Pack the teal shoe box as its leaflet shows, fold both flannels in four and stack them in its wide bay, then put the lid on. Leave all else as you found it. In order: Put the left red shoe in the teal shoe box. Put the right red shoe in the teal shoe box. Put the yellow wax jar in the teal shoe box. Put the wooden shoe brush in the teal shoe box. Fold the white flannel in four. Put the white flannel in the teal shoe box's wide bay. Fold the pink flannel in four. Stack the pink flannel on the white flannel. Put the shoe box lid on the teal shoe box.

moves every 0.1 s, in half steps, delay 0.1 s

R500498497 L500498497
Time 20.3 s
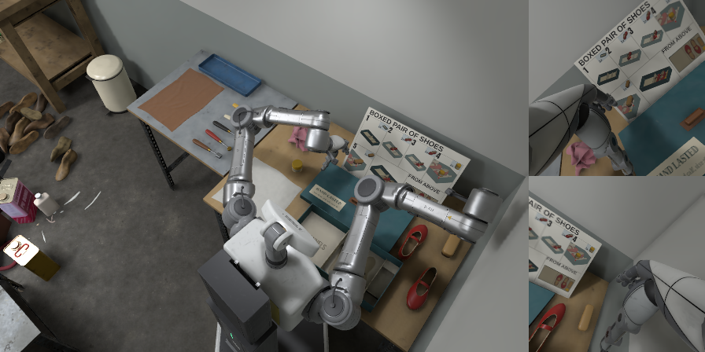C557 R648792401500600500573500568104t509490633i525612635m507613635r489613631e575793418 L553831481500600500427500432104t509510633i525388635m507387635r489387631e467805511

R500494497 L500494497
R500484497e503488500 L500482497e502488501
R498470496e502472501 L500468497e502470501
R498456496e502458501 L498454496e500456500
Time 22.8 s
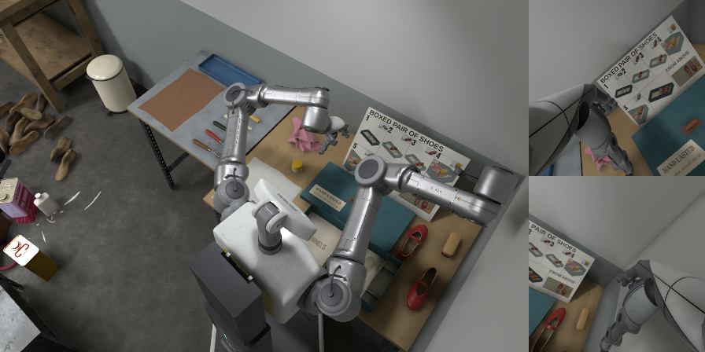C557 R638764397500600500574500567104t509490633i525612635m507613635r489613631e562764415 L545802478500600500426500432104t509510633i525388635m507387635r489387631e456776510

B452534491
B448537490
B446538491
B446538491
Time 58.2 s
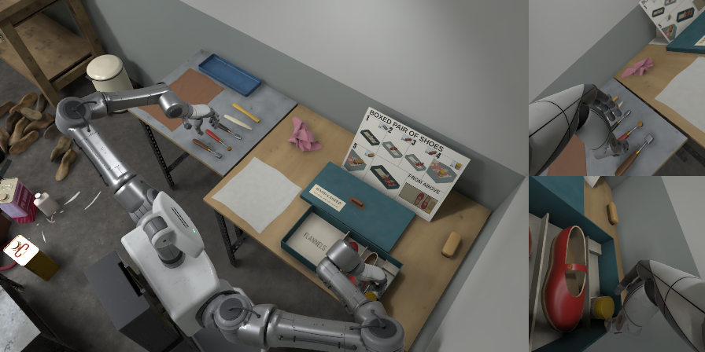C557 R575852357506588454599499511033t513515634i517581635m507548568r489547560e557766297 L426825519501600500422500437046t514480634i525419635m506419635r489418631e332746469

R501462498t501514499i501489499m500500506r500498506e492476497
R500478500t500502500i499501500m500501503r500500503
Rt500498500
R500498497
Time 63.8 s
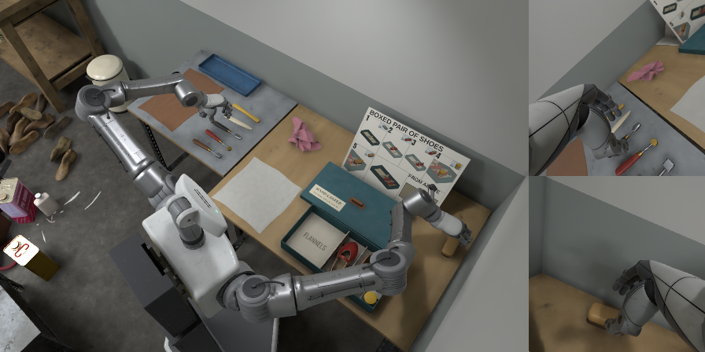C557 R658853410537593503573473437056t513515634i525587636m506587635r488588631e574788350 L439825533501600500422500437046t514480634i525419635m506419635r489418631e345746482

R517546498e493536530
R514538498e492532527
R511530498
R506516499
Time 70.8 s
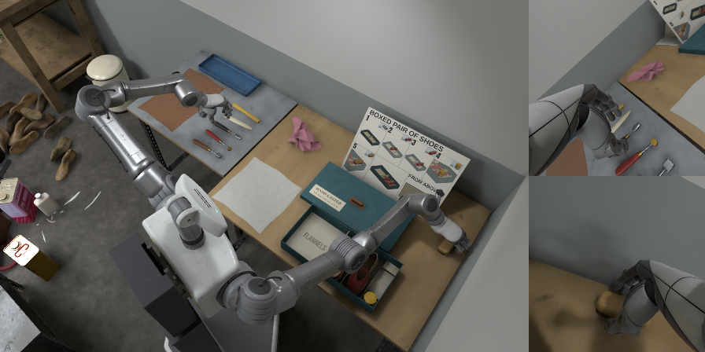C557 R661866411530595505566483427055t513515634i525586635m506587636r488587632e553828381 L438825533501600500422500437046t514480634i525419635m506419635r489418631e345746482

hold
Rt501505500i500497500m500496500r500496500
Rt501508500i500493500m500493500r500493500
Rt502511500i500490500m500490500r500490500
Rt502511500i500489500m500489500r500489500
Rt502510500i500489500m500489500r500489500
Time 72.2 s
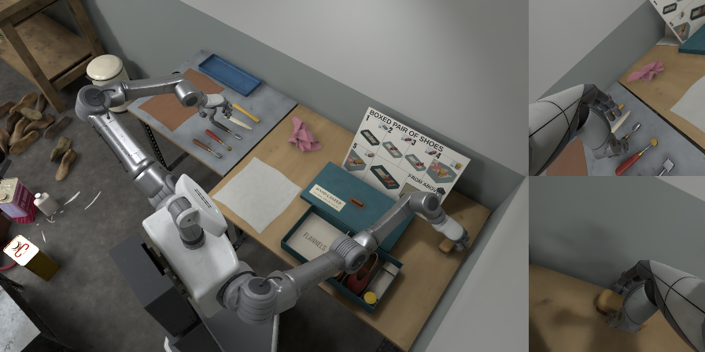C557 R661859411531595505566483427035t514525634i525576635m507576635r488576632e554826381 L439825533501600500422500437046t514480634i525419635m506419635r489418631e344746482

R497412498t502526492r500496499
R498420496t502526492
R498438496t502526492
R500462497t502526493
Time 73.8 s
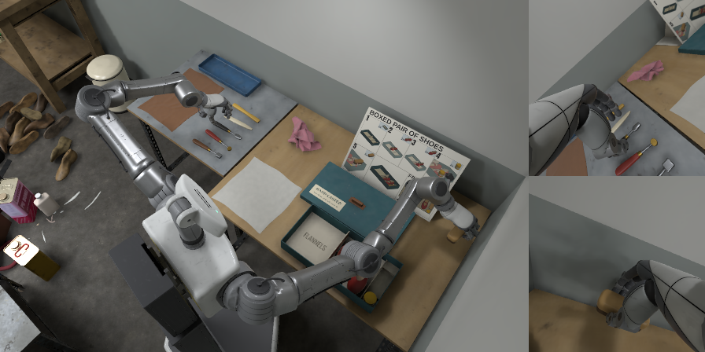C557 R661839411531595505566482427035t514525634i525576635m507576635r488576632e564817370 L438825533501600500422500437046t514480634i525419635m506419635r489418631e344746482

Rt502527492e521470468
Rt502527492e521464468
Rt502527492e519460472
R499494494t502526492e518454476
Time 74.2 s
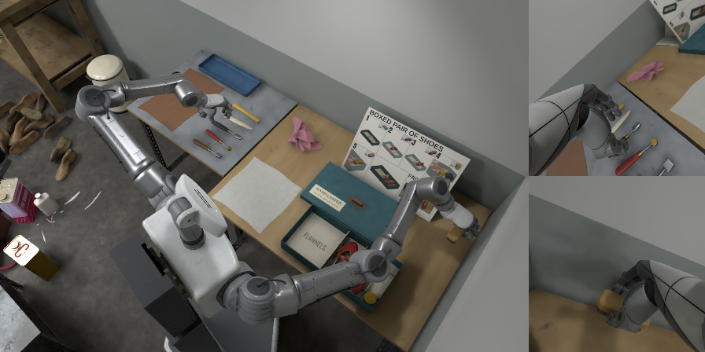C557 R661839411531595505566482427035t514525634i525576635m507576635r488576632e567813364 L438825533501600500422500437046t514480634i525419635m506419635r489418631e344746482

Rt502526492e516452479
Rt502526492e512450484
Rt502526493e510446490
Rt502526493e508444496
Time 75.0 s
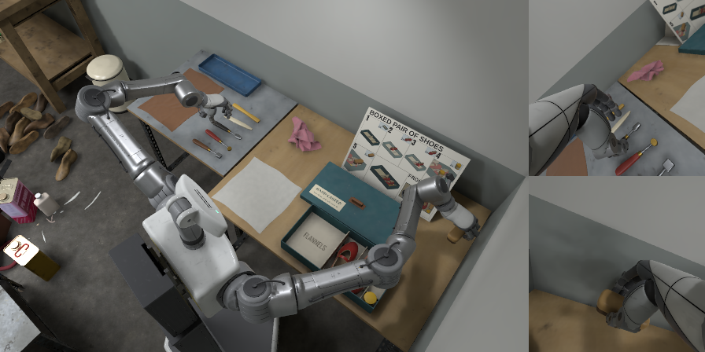C557 R661839411531595505566483427035t514525634i525576635m507576635r488576632e573789356 L439825533501600500422501437046t514480634i525419635m506419635r489418631e344746482

Rt502526492e490436523
R499492494t502526492r501496499
Rt502526492
R499498494t501526493
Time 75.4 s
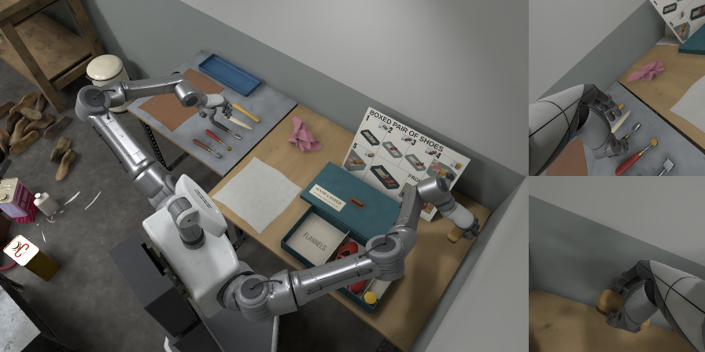C557 R661839411531595505566483427035t514525634i525576635m507576635r489576632e572780358 L438825533501600500422501437046t514480634i525419635m506419635r489418631e344746482

Rt501526493
Rt501526493r500496499
Rt501527492 B497502503
Rt502527492 B488508511
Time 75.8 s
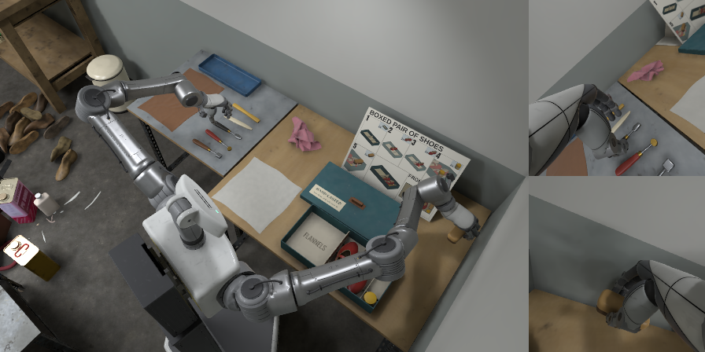C557 R661839411530595505566483427035t514525634i525576635m507575635r489575631e571780358 L438825533501600500422500437046t514480634i525419635m506419635r489418631e343746482

Rt502527492 B476517522
Rt501527492 B464524532
Rt501527492 B456529539
Rt501527492 B452531542
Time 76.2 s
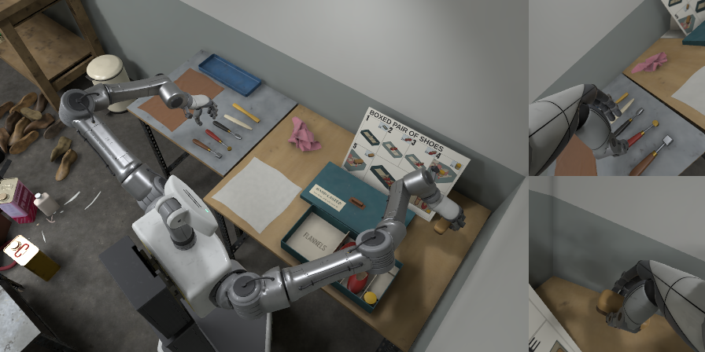C557 R643839427530595508571483432035t514525634i525576635m507575635r489575631e555780369 L412825532500600500427500431046t514480634i525419635m506419635r489418631e317745472

Rt501527492 B453531541
Rt501527492 B459527537
Rt501527492 B467522530
Rt501527492 B479514520
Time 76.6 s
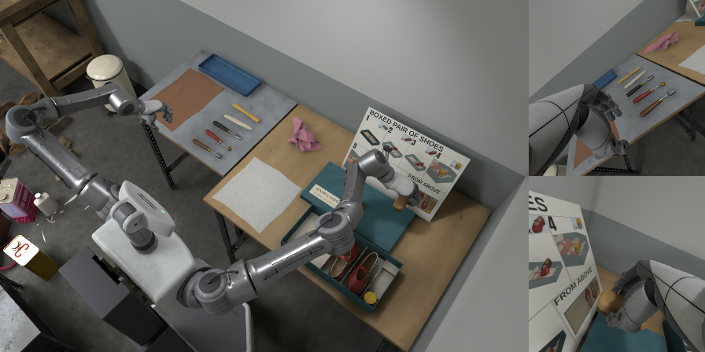C557 R614838447529595510578483440035t514525634i525576635m507575635r489575631e536780379 L373825527501600500435501424046t514480634i525419635m506419635r489418631e290746461

Rt501527492
Rt501527492
R507506499501500502500t501527492
Rt501527492
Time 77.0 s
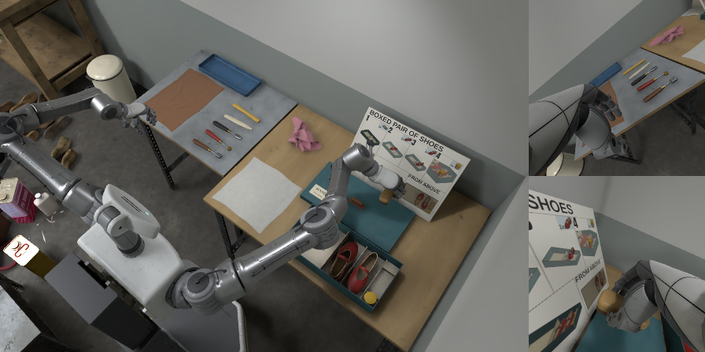C557 R605839453529595511580483442035t514525634i525576635m507575635r489575631e529781383 L362825525501600500438501422046t514480634i525419635m506419635r489418631e281747456

Rt501527492
Rt501527492
Rt501527492
Rt501527492i499487497
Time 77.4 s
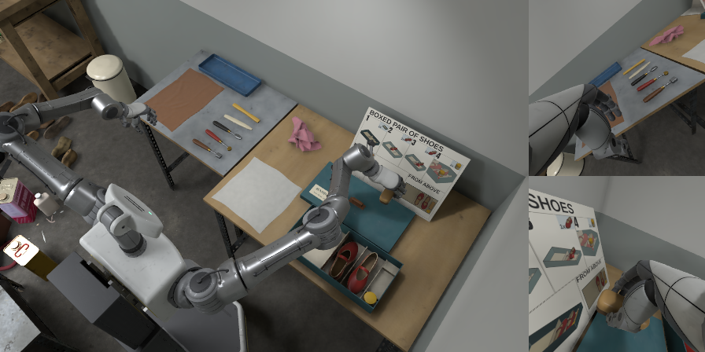C557 R605838453529595512580483442035t514525634i525576635m507575635r489575631e529780382 L361825525501600500438501422046t514480634i525419635m506419635r489418631e281746455

Rt501527492
Rt501527492
R496496490t501527492
R490500464497502497500t501527492
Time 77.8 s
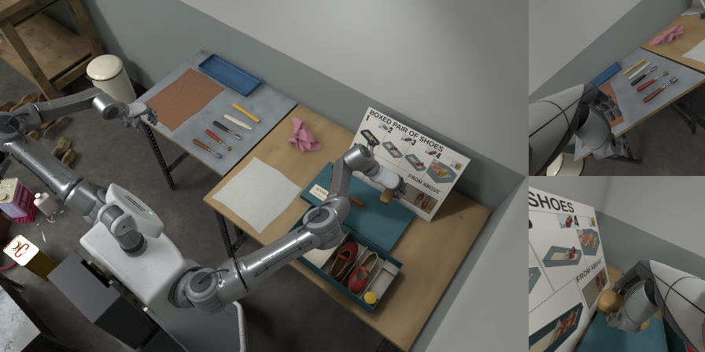C557 R605839453528595512580483442035t514525634i525576635m507575635r489575631e529780382 L362825525501600500438500422046t514480634i525419635m506419635r489418631e281746455

R484504432495502494500t501527492
R477506401493504492500t501527492
R473508383492504491500t501527492e527470403
R469510376491504489500t501527492
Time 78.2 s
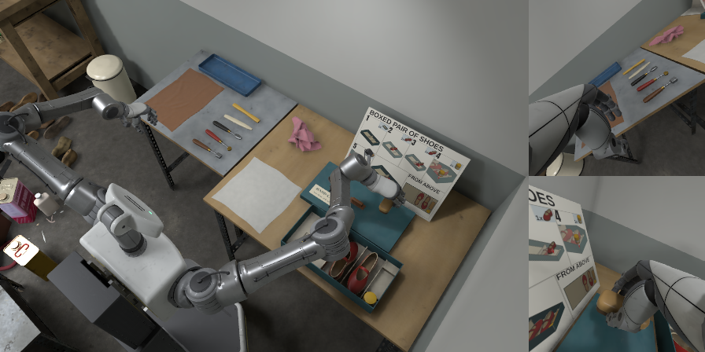C557 R602840437534594508578477441035t514525634i525576635m507575635r489575631e536774363 L362825525501600500438500422046t514480634i525419635m506419635r489418631e281746455

R469510376491506489500t501527492
R469510376489506491500t501527492
R471510377489506491500t501527492e505490414
R469510376491506489500t501527492e500490415
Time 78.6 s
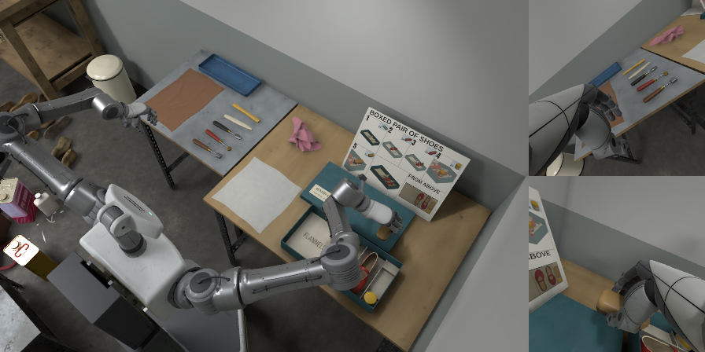C557 R596841411543590501573466441035t514525634i525576635m507575635r489575631e539771342 L362825525501600500438500422046t514480634i525419635m506419635r489418631e281746455

R469510376491506489500t501527492e496492416
R471510385491506492500t501527492e494498426
R476510399492504494500t501527492e492500436
R481506424493504495500t501527492
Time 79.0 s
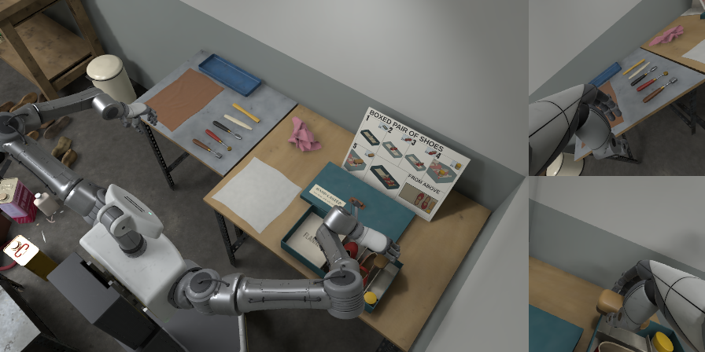C557 R591843389549587495569458441035t514525634i525576635m507575635r489575631e538770328 L362825525501600500438501422046t514480634i525419635m506419635r489418631e281746455

R487504448495504497500t501527492
R492502475t501527492
R498500491t501527492
Rt501527492
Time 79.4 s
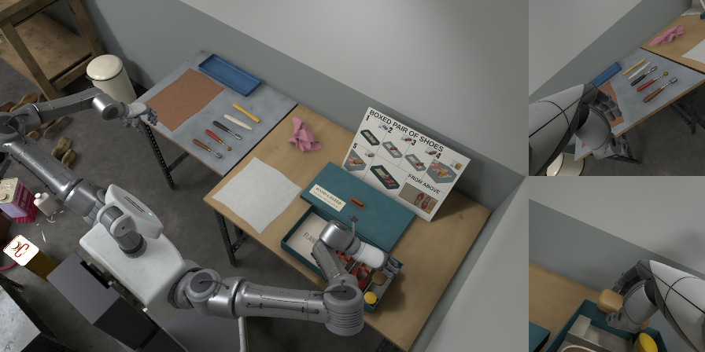C557 R589844377552585491566454441035t514525634i525576635m507575635r489575631e537770320 L362825525501600500438500422046t514480634i525419635m506419635r489418631e281746456

Rt501527492
Rt501527492
Rt501527492
Rt501527492
Rt501527492
Rt501527492
Rt501527492
Rt501527492
Rt501527492
R496510495500502500500t501527492
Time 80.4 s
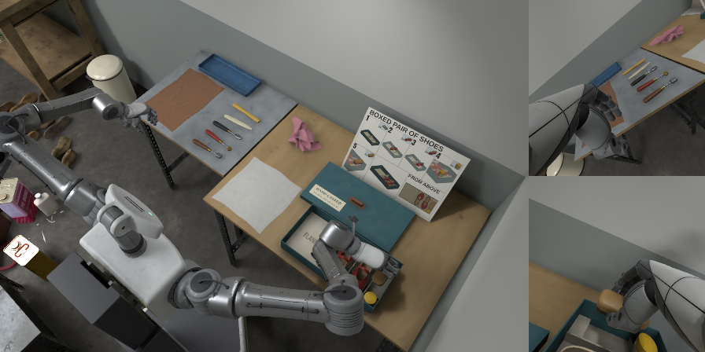C557 R589844377551585491566454441035t514525634i525576635m507575635r489575631e537770320 L362825525501600500438500422046t514480634i525419635m506419635r489418631e281746456

R495530488500504500500t501527492
R497544487500504500500t501527492
R499550493t501527492
R499546498t501527492e507520520
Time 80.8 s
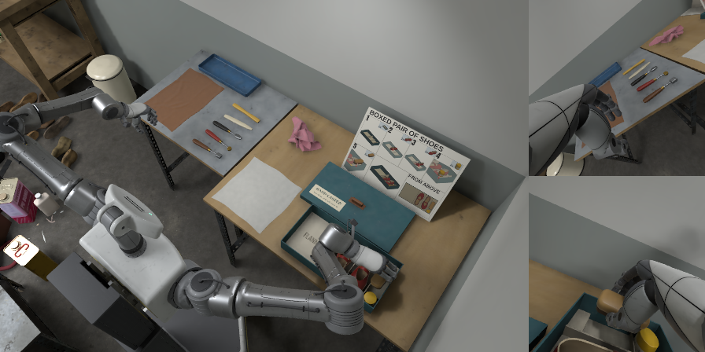C557 R589851375551585490565454439035t514525634i525576635m507575635r489575631e538774322 L362825525501600500438501422046t514480634i525419635m506419635r489418631e281746456

R497536497t501527492i499487497e506514522
R497524497t501527492
R499522498t501527492
R499516498t502527492m499494498
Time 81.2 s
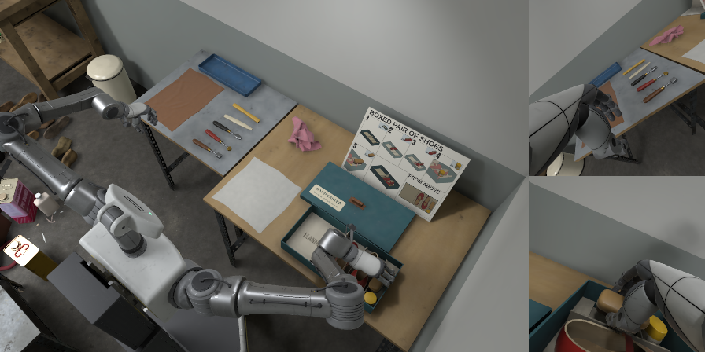C557 R589858375551585490565454439035t514525634i525576635m507575635r489575631e539776325 L362825525501600500438501422046t514480634i525419635m506419635r489418631e281746456

R500512497500500500500t501526493
Rt501525492i499486496m499493498
Rt501525492i499485496
Rt501524493i499486496
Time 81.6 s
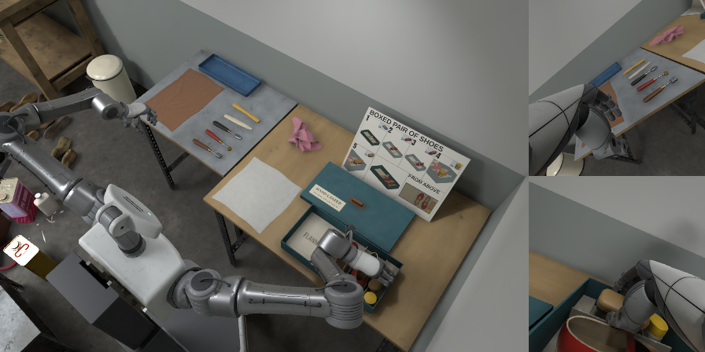C557 R588859375551585490565454439034t515526634i525577635m506576635r489576632e539777325 L362825525501600500438501422046t514480634i525419635m506419635r489418631e281746456

R502508496t500512498i499493499m500497500r500498499
R500502494t500499500i499500500m500500501r500499500
R502498493i500501500m500501500r500501500
Ri500501500
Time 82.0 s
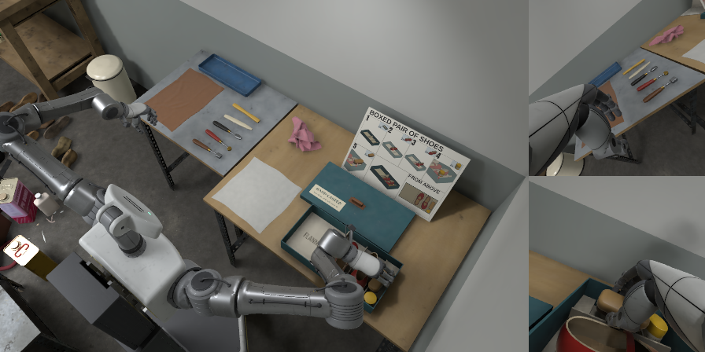C557 R588859375551585490565454439036t514524634i525577636m506576636r489576632e539777325 L362825525501600500438500422046t514480634i525419635m506419635r489418631e281746456

Rt500500499i500501500m500503500r500502500
Rt500500499i500502500m500504500r500502500
Rt500499499i500502500m500505500r500502500
R500502497t500498500i500501500m500505501r500502500
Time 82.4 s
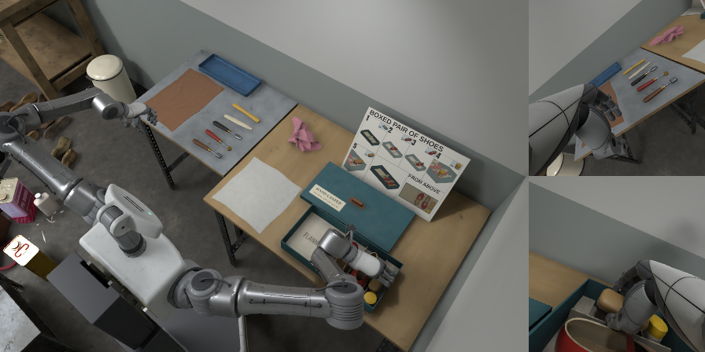C557 R588859375551585490564454439038t514523634i525579635m506576635r489578631e539777325 L362825525501600500438501422046t514480634i525419635m506419635r489418631e281746456

Rm500506501r500502500
Rr500502500
R500486497t499497500m500506501r500502500 L517502501
R499464498m500506502 L545508506
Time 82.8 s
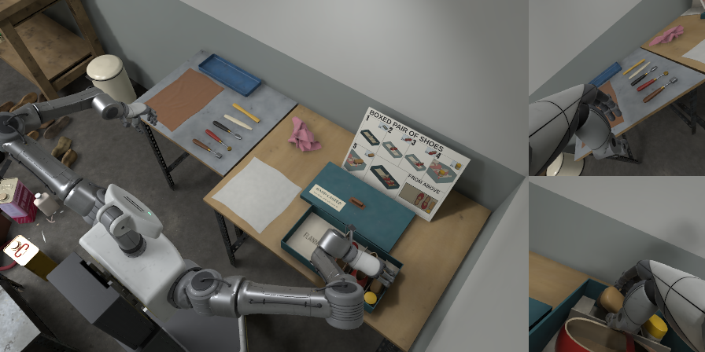C557 R588858375551585490564454439039t514523634i525580635m506578634r489579631e539777325 L362825525501600500438501422046t514480634i525419635m506419635r489418631e281746456

R494440505500498500500 L569514512
R488424513501496502500i500499500m500498500r500499500e490462482 L580516516
R469434535500486506500t500501500m500496499e492464494 L583516513
R446462566498470510500m500496499e498480510 L586516510
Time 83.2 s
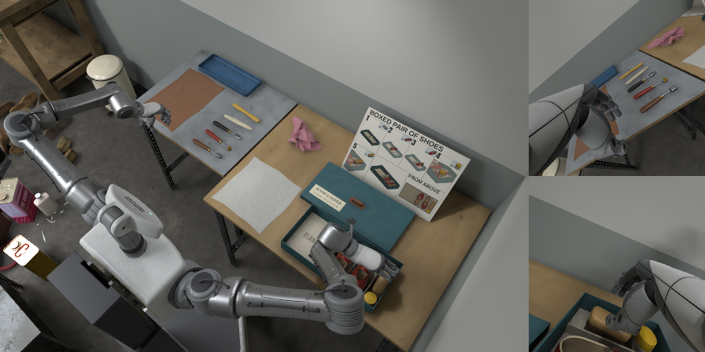C557 R585844379550586492568455442043t514521634i525579635m506581636r489580631e537770321 L379829528500600500438500422046t514480634i525419635m506419635r489418631e285765474

R431484586496460514500t500502501e501488523 L588518503
R429494593497458515500e504492529 L588518492
R428494594499458517500e503490531 L586518481501502502500
R427494593499456517500e502488536 L582518469
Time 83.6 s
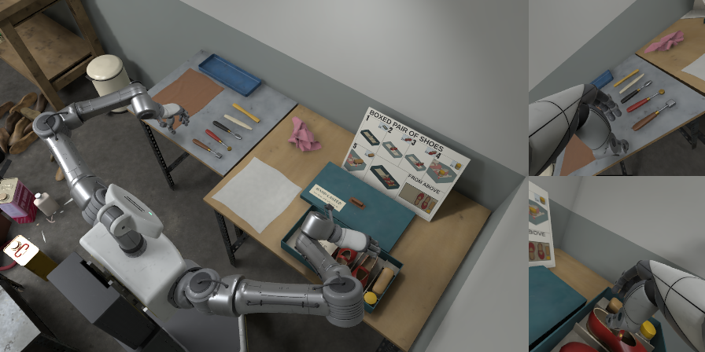C557 R571842396543590502584461464040t514523634i525579635m506579635r489579631e537768325 L396833529500600500438500422046t514480634i525419635m506419635r489418631e293780486

R424496590497456515500e503490537 L577518457
R421496587496456517500e501492541 L573516450
R415498585496454517500e501492541 L572516446502502499500
R412500582495454515500e501494541 L568516444
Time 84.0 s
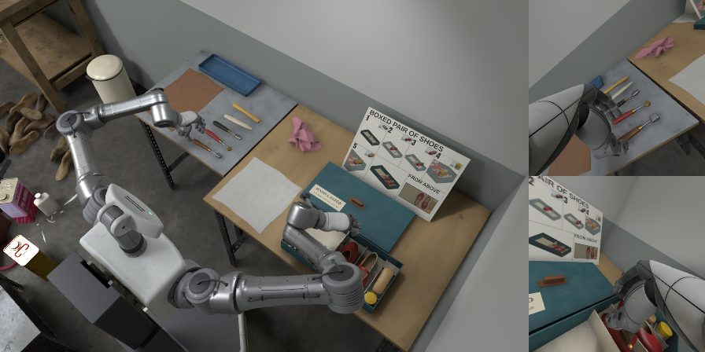C557 R552842418528595512596472498040t514523634i525579635m506579635r489579631e538765335 L415838519500600500437500422046t514480634i525419635m506419635r489418631e311792497

R408502577492454515500e499494548 L567514442500502500500
R404506573492454515500e498494552 L565516441
R400508568491454513500e496494556 L568516441500502500500
R396510563489454512500e496496559 L568516441
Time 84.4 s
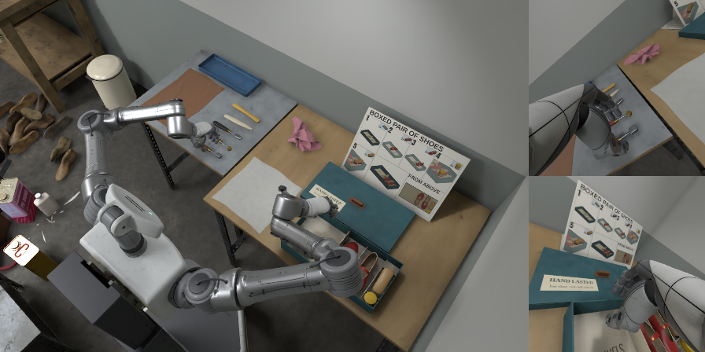C557 R534843432517598512594481528040t514523634i525579635m506579635r489579631e537764342 L428841509500600500436500423046t514480634i525419635m506419635r489418631e323797502

R394512560488454513500e493498565 L568516441500502500500
R395512559488454513500e489496567 L565516441
R400512555488456510500e487498567 L565516441
R407510549489460509500e484500564 L565516444502502499500
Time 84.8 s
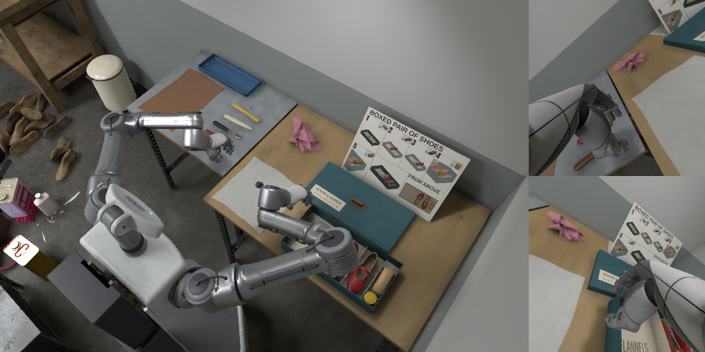C557 R508846445505600505578493562040t514523634i525579635m506579635r489579631e534762360 L444845495500600500435500424046t514480634i525419635m506419635r489418631e346804506

R423508540492468509500e486498551 L557514450
R445504529495478507500 L545508461
R466502516498488504500 L526506472
R485500505500494503500
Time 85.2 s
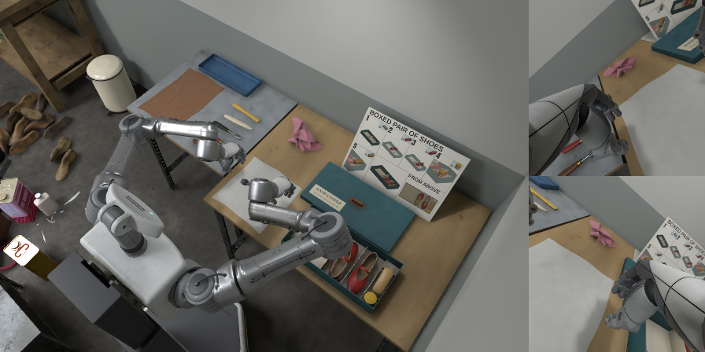C557 R496848451500600500566500575040t514523634i525579635m506579635r489579631e532762369 L455848487500600500435500424046t514480634i525419635m506419635r489418631e359807505

L500498497
R499498498500500500500
hold
hold
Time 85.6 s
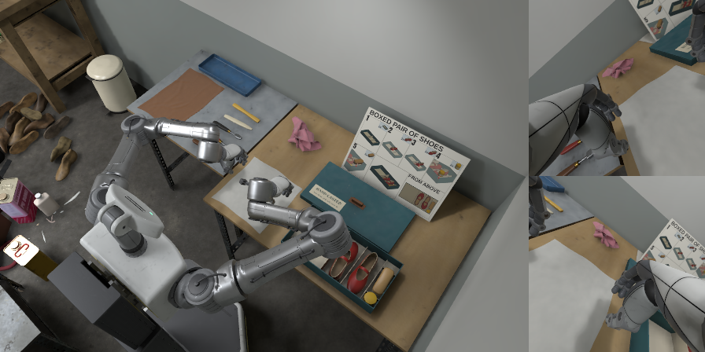C557 R495848452500600500565500576040t514523634i525579635m506579635r489579631e532762369 L455848487500600500435500424046t514480634i525419635m506419635r489418631e360807505

hold
hold
L497498500
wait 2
R505498496
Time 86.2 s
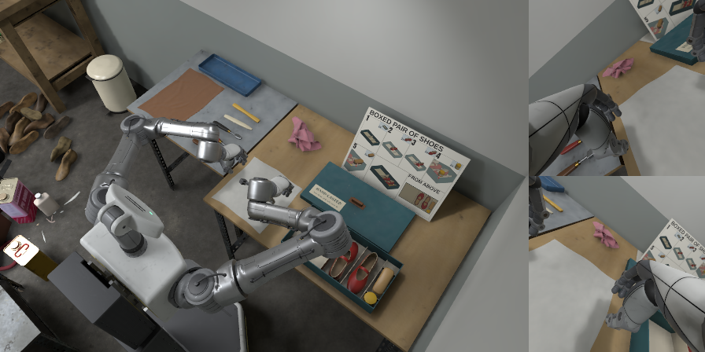C557 R495848452500600500565500576040t514523634i525579635m506579635r489579631e532762368 L455848487500600500435500424046t514480634i525419635m506419635r489418631e359807505

R528498481
R558498463
R585498445e521500408
R605498435e518498389
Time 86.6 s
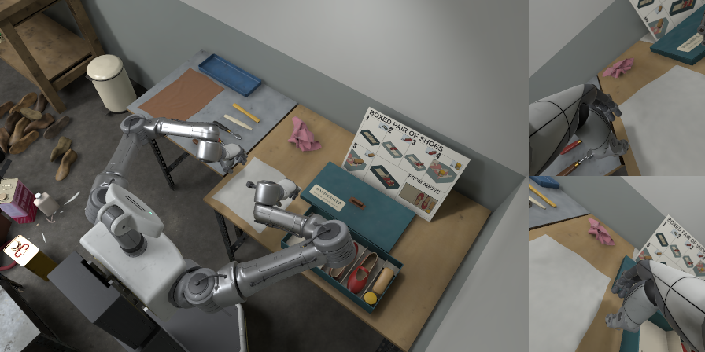C557 R504848447500600500565500576040t514523634i525579635m506579635r489579631e534762361 L454848487500600500435500424046t514480634i525419635m506419635r489418631e359807505

R611498430e511500385
R611498430500498500500e504502388
R611498430e496500398
R613496432e491498410
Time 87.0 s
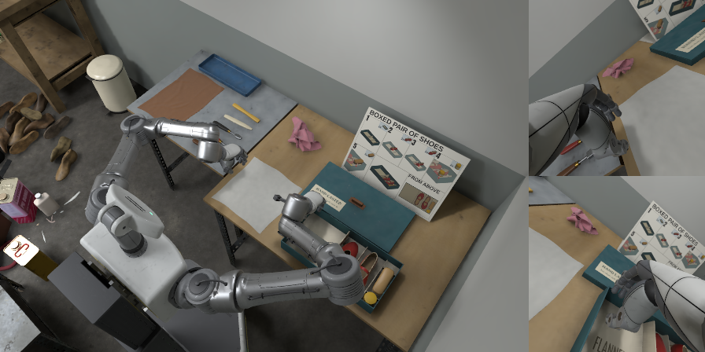C557 R531848431500600500564500576040t514523634i525579635m506579635r489579631e536762331 L455848487500600500435500424046t514480634i525419635m506419635r489418631e359807505

R611496433
R611496433
R610498431
R610496431e486496454
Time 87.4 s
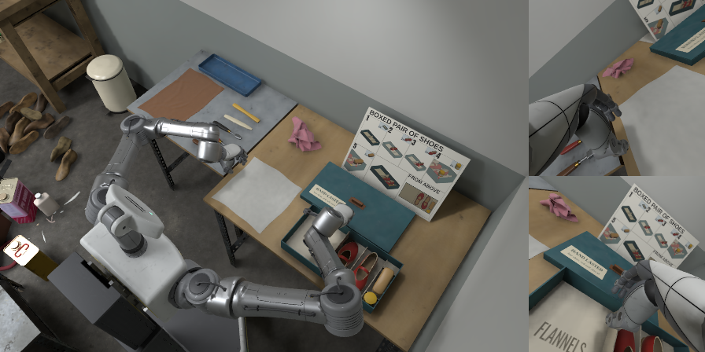C557 R556848417499600500564501576040t514523634i525579635m506579635r489579631e534762315 L455848487500600500435500424046t514480634i525419635m506419635r489418631e359807505

R611496433e488494468
R611496433e492496478
R610496431e495496488
R608496433500498497500
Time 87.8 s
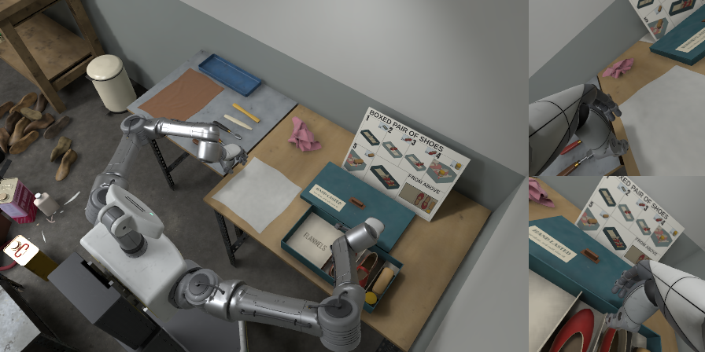C557 R581848403499600500564501576040t514523634i525579635m506579635r489579631e532761308 L455848487500600500435500424046t514480634i525419635m506419635r489418631e359807505

R604494437
R593494443e508512512
R570494458
R546498471
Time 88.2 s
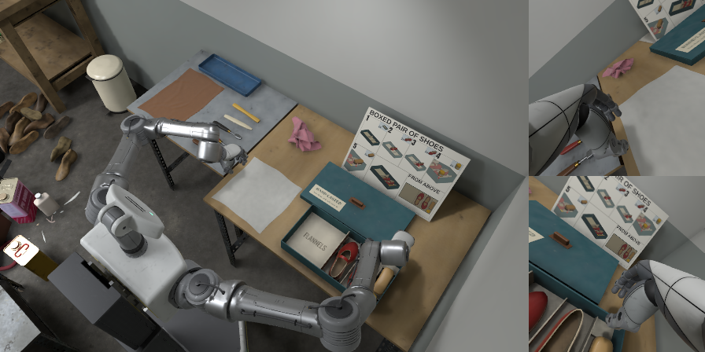C557 R601847391499600501564500577040t514523634i525579635m506579635r489579631e532762309 L455848487500600500435500424046t514480634i525419635m506419635r489418631e359807505

R521496487499500498500
hold
hold
hold
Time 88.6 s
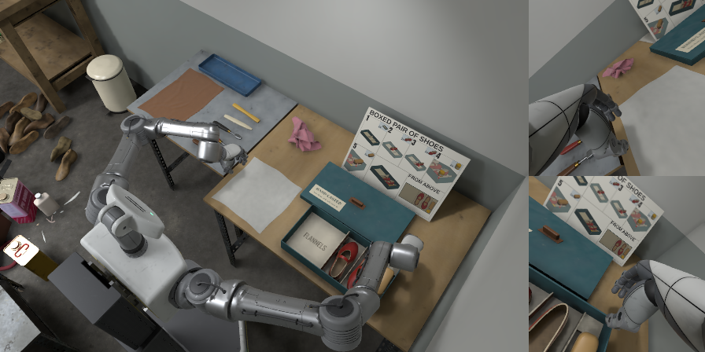C557 R605847390500600500564500577040t514523634i525579635m506579635r489579631e533763310 L455848487500600500435500424046t514480634i525419635m506419635r489418631e359807505

hold
hold
hold
R494496500
hold
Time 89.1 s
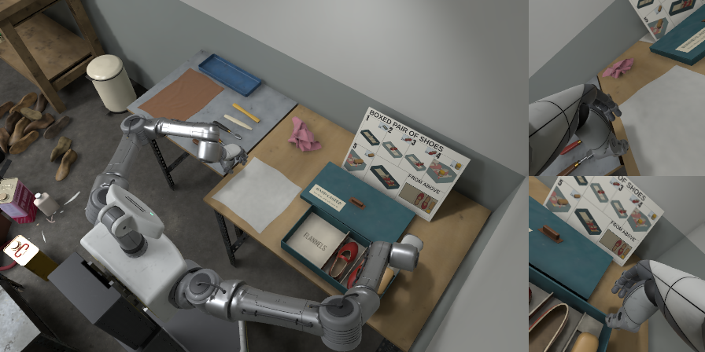C557 R605847390500600500564500577040t514523634i525579635m506579635r489579631e533763310 L455848487500600500435500424046t514480634i525419635m506419635r489418631e359807505

hold
hold
R496520501
R496542501
R496548501
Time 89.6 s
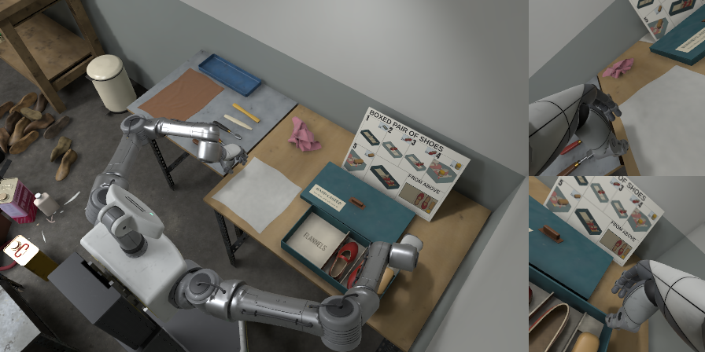C557 R604850390500600500564500577040t514523634i525579635m506579635r489579631e533764311 L455848487500600500435500424046t514480634i525419635m506419635r489418631e359807505

R496542501
R494536500
R493528495
R492518494
